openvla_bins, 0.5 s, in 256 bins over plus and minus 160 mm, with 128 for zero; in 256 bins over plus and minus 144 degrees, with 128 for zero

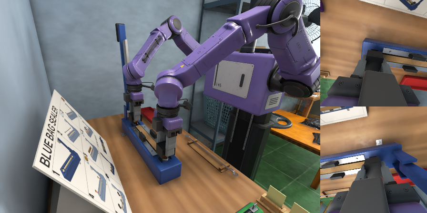R -117 44 752, -4 93 37, -49 -34 80, 41. L 19 136 533, -3 93 37, -49 -34 81, 41. Base. Camera 1231, 3 -93 -37

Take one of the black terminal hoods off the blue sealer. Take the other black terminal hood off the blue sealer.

95 172 84 128 128 128 84 191 165 114 128 128 128 3 128 128 128
